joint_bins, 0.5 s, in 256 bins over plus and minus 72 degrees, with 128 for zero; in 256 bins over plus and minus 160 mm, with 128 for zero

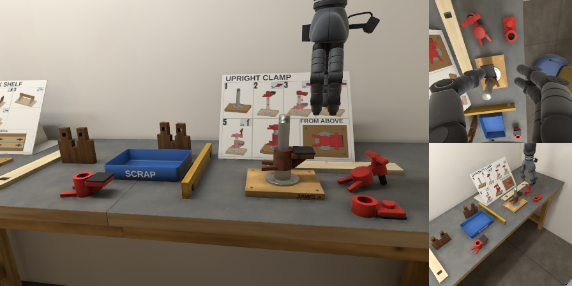R joints 115 32 -122 90 -73 20 -40, 855 -245 224, 1 -3 -100, -100 -9 0, 62, tips 0 -43 176, 15 42 178, -15 41 178. Torso joints 748. Base. Camera 241 -303 311, 85 45 -29, 46 -89 -3

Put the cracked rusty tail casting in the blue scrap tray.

123 117 132 119 130 130 133 105 128 128 128 128 128 128 128 128 128 127 128 128 128
